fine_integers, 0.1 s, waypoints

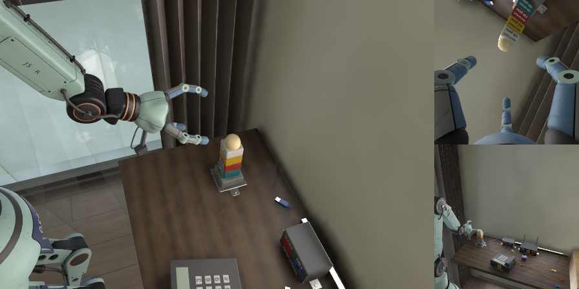R 488 -103 253, 84 -23 -49, 25 97 -2, 114, tips 0 -65 147, 56 33 146, -57 32 147. Base. Camera 210 -587 847, 37 51 -78, 84 -54 4
48773,-10292,25343,2488,20767,-1732,11422,0,-6523,14684,5610,3270,14646,-5654,3241,14690,0,0,0

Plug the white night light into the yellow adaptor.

48684,-10304,25770,2494,20749,-1731,11560,0,-6571,14702,5645,3279,14641,-5652,3257,14610,15,-70,0
